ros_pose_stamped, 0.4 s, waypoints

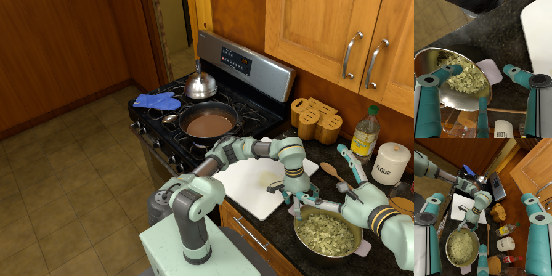R 348 -115 465, 29 91 -30, 95 -27 13, 142, tips 0 -82 147, 71 41 147, -71 41 147. L 459 38 123, 4 -24 -97, -15 96 -24, 84, tips 0 50 147, 43 -25 147, -43 -25 147. Camera -143 -381 1061, 40 65 -65, 80 -59 -9
right_pose: {position: {x: 0.3476, y: -0.1146, z: 0.4647}, orientation: {x: -0.619, y: -0.518, z: -0.500, w: 0.313}}
right_gripper: {position: 0.1421}
right_thumb: {thumb_x: 0.0000, thumb_y: -0.0818, thumb_z: 0.1467}
right_index: {index_x: 0.0707, index_y: 0.0408, index_z: 0.1467}
right_middle: {middle_x: -0.0707, middle_y: 0.0408, middle_z: 0.1467}
left_pose: {position: {x: 0.4586, y: 0.0382, z: 0.1226}, orientation: {x: -0.076, y: 0.990, z: -0.122, w: 0.009}}
left_gripper: {position: 0.0835}
left_thumb: {thumb_x: 0.0000, thumb_y: 0.0500, thumb_z: 0.1468}
left_index: {index_x: 0.0429, index_y: -0.0250, index_z: 0.1469}
left_middle: {middle_x: -0.0428, middle_y: -0.0250, middle_z: 0.1469}

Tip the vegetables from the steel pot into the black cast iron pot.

right_pose: {position: {x: 0.3476, y: -0.1148, z: 0.4647}, orientation: {x: -0.619, y: -0.519, z: -0.501, w: 0.313}}
left_pose: {position: {x: 0.4609, y: 0.0261, z: 0.0723}, orientation: {x: -0.075, y: 0.990, z: -0.122, w: 0.010}}
left_gripper: {position: 0.0706}
left_thumb: {thumb_x: 0.0000, thumb_y: 0.0422, thumb_z: 0.1469}
left_index: {index_x: 0.0371, index_y: -0.0208, index_z: 0.1469}
left_middle: {middle_x: -0.0370, middle_y: -0.0208, middle_z: 0.1469}
